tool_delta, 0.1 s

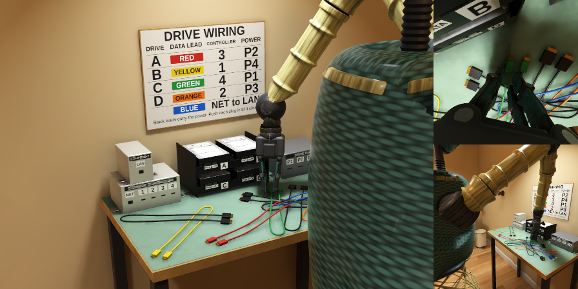R 140 582 1436, -2 99 -10, 98 0 -19, 20. Base. Camera 619, -1 30 95, 100 3 0

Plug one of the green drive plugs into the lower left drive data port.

R500498505501496511499 B500500500
